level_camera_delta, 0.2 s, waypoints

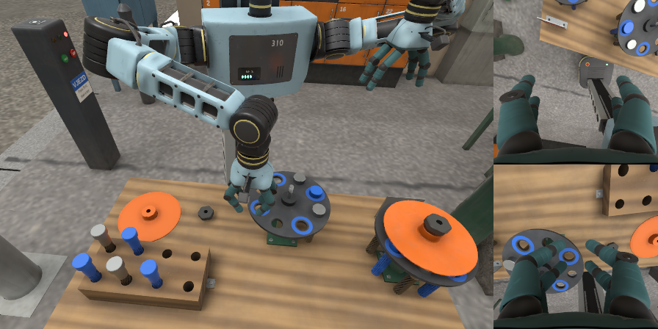R 19 464 358, 1 100 0, -98 1 19, 27, tips 18 -22 131, 19 22 131, -19 22 131, -19 -22 131. L 361 279 597, 0 100 0, -98 0 -19, 112, tips 19 66 131, 19 -66 131, -19 -66 131, -19 66 131. Base. Camera 1441, 1 69 72, 100 -2 0

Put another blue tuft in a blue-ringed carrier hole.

R436507468500509500501t500499500i500500500m500501500r500500501 L500500500500500500500 B500500500
